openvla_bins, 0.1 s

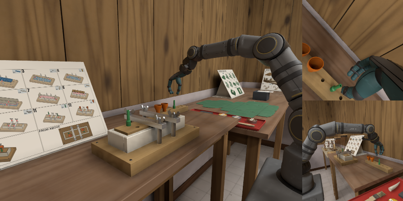R 123 -44 907, 1 98 18, -74 -11 66, 24, tips 13 21 104, 20 58 105, 6 58 105. Base. Camera 238, -1 -98 -18

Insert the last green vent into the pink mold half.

128 129 128 128 128 128 78 128 128 128 128 128 128 128 128 128 128 128 128
